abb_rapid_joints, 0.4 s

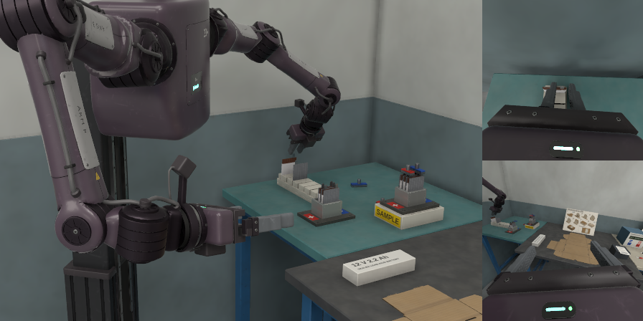R joints 5 113 -80 110 68 49 -106, 342 -374 351, 61 78 -14, 79 -58 21, 110. L joints 59 75 -104 46 -63 -16 19, 223 791 122, -41 50 -76, 78 63 0, 24. Torso joints 924. Base. Camera 532 -1297 732, -22 93 -29, 97 23 1
T_ROB_R: MoveAbsJ [5.3,113.3,-79.8,110.4,67.5,48.9,-105.5], vmax, fine, tool0;
T_ROB_R: g_MoveTo 110.0;
T_ROB_L: MoveAbsJ [59.4,74.6,-104.2,45.8,-63.4,-15.8,18.6], vmax, fine, tool0;
T_ROB_L: g_MoveTo 24.0;
Set_torso [923.5];
Set_base [0.0,0.0,0.0];

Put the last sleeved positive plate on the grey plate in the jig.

T_ROB_R: MoveAbsJ [5.3,113.3,-79.9,110.4,67.7,48.9,-105.6], vmax, fine, tool0;
T_ROB_L: MoveAbsJ [55.7,68.4,-104.1,35.8,-63.1,-11.0,19.2], vmax, fine, tool0;
